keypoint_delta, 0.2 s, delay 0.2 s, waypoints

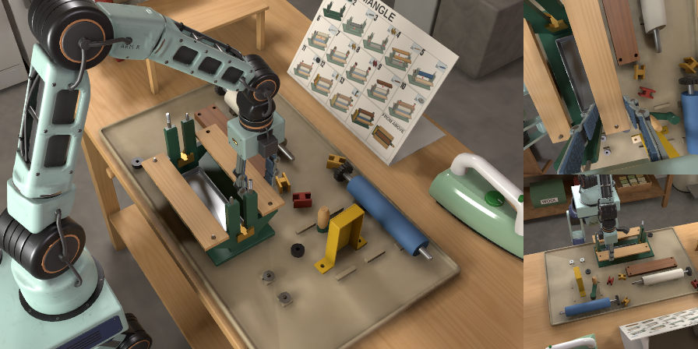R -8 987 846, 0 100 0, 83 0 56, 55. Base. Camera 1112, 0 75 66, 100 0 0

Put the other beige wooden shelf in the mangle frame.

R500510500508501505492501495 B500500500
